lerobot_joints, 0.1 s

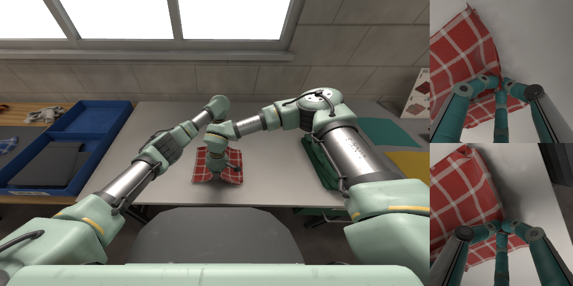R joints 90 12 -114 104 -119 79 134, 424 -8 890, 0 0 -100, -46 89 0, 3, tips 0 -9 147, 7 5 148, -9 6 146. L joints 65 -6 -55 48 87 -120 -99, 598 -18 890, 0 0 -100, 100 -6 0, 3, tips 0 6 148, 10 -6 147, -9 -6 147. Torso joints 429. Base. Head 0 49. Camera 106 -1 1461, 66 0 -75, 0 -100 0
{"right_j1.pos": 89.9, "right_j2.pos": 11.6, "right_j3.pos": -113.9, "right_j4.pos": 103.7, "right_j5.pos": -118.6, "right_j6.pos": 79.0, "right_j7.pos": 133.7, "right_grip.pos": 2, "right_thumb_x.pos": 0.0, "right_thumb_y.pos": -8.9, "right_thumb_z.pos": 146.7, "right_index_x.pos": 6.8, "right_index_y.pos": 4.6, "right_index_z.pos": 147.6, "right_middle_x.pos": -9.0, "right_middle_y.pos": 6.3, "right_middle_z.pos": 146.4, "left_j1.pos": 64.7, "left_j2.pos": -5.7, "left_j3.pos": -55.2, "left_j4.pos": 48.3, "left_j5.pos": 87.1, "left_j6.pos": -120.0, "left_j7.pos": -99.5, "left_grip.pos": 2, "left_thumb_x.pos": 0.0, "left_thumb_y.pos": 5.7, "left_thumb_z.pos": 147.7, "left_index_x.pos": 10.3, "left_index_y.pos": -6.5, "left_index_z.pos": 146.6, "left_middle_x.pos": -9.1, "left_middle_y.pos": -5.6, "left_middle_z.pos": 146.9, "t1.pos": 429.0, "forward.pos": 0.0, "left.pos": 0.0, "turn_left.pos": 0.0, "pan.pos": 0.0, "tilt.pos": 48.7}

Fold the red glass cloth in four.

{"right_j1.pos": 93.7, "right_j2.pos": 12.4, "right_j3.pos": -111.8, "right_j4.pos": 105.8, "right_j5.pos": -115.7, "right_j6.pos": 81.5, "right_j7.pos": 132.6, "right_grip.pos": 15, "right_thumb_x.pos": 0.0, "right_thumb_y.pos": 13.3, "right_thumb_z.pos": 133.1, "right_index_x.pos": -20.7, "right_index_y.pos": -12.5, "right_index_z.pos": 124.1, "right_middle_x.pos": 16.8, "right_middle_y.pos": -9.6, "right_middle_z.pos": 126.4, "left_j1.pos": 67.0, "left_j2.pos": -5.0, "left_j3.pos": -54.3, "left_j4.pos": 51.5, "left_j5.pos": 92.7, "left_j6.pos": -126.7, "left_j7.pos": -93.8, "left_grip.pos": 16, "left_thumb_x.pos": 0.0, "left_thumb_y.pos": -18.4, "left_thumb_z.pos": 132.1, "left_index_x.pos": -16.5, "left_index_y.pos": 9.5, "left_index_z.pos": 126.0, "left_middle_x.pos": 18.8, "left_middle_y.pos": 10.7, "left_middle_z.pos": 125.3, "t1.pos": 429.1, "forward.pos": 0.0, "left.pos": 0.1, "turn_left.pos": 0.0, "pan.pos": 0.0, "tilt.pos": 48.7}
